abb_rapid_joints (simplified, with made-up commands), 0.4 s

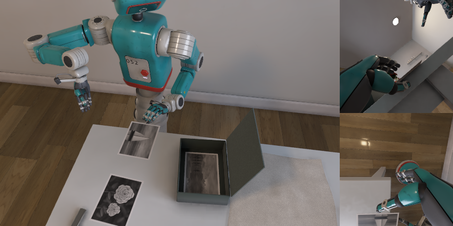R joints 87 55 -71 135 -100 92 30, 320 -96 75, 55 54 -64, -38 -52 -77, 63, tips 10 -7 82, 14 68 83, 2 69 83, -8 69 81, -19 68 68. L joints -41 2 -3 127 -20 32 22, 248 91 6, 90 -27 -34, -35 5 -94, 32, tips 10 -10 82, 14 -51 83, 3 -52 83, -8 -52 80, -18 -54 72. Torso joints 208. Camera 872 388 728, -67 -23 -71, -32 95 0
T_ROB_R: MoveAbsJ [87.3,54.6,-71.3,135.3,-99.7,91.8,29.6], v10, fine, tool0;
T_ROB_R: g_MoveTo 63.4;
T_ROB_R: Set_thumb [10.0,-7.0,81.5];
T_ROB_R: Set_index [13.8,68.1,82.5];
T_ROB_R: Set_middle [2.5,68.7,83.0];
T_ROB_R: Set_ring [-8.3,69.3,80.7];
T_ROB_R: Set_little [-18.7,67.7,68.2];
T_ROB_L: MoveAbsJ [-41.2,2.2,-3.4,127.0,-20.3,32.4,22.5], v10, fine, tool0;
T_ROB_L: g_MoveTo 32.1;
T_ROB_L: Set_thumb [10.3,-9.9,82.5];
T_ROB_L: Set_index [13.8,-51.4,82.8];
T_ROB_L: Set_middle [2.7,-52.2,83.0];
T_ROB_L: Set_ring [-8.2,-52.3,80.4];
T_ROB_L: Set_little [-18.3,-53.8,72.1];
Set_torso [207.6];

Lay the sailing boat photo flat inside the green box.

T_ROB_R: Set_thumb [10.4,-6.5,81.3];
T_ROB_R: Set_index [13.8,69.2,82.2];
T_ROB_R: Set_middle [2.5,68.0,82.9];
T_ROB_R: Set_ring [-8.2,69.4,80.6];
T_ROB_R: Set_little [-18.5,67.0,68.5];
T_ROB_L: MoveAbsJ [-40.7,-0.5,-2.9,124.6,-20.7,36.1,19.6], v30, fine, tool0;
T_ROB_L: Set_index [13.9,-51.0,82.7];
T_ROB_L: Set_middle [2.7,-52.1,83.0];
T_ROB_L: Set_ring [-8.1,-52.3,80.6];
T_ROB_L: Set_little [-18.8,-53.5,71.8];
